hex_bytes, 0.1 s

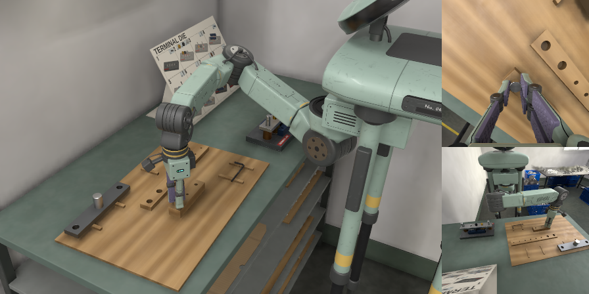R -108 802 990, 0 100 0, -32 -1 95, 18. Base. Camera 1707, 0 54 84, 100 -1 0

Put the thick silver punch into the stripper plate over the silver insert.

7DC81D73F800800800ECB800800800
